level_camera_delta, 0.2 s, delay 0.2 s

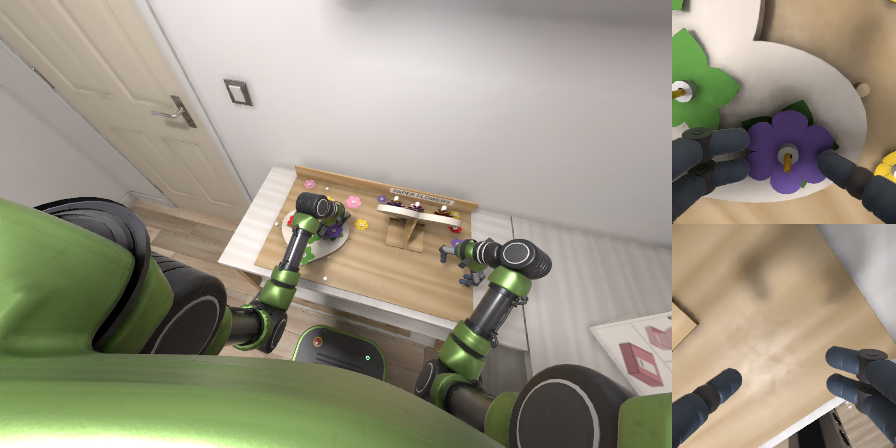R 375 699 247, 0 100 0, 63 0 -77, 62, tips 0 -40 139, 12 39 140, -12 39 140. L -11 767 428, 0 100 0, 82 0 58, 46, tips 0 32 130, 12 -32 131, -12 -31 131. Base. Camera 811, 0 86 51, 100 0 0

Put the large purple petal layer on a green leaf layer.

R500500500500500500499t500500500i500500500m500500500 L501472500500500500514t500509509i500493509m500492509 B500500500
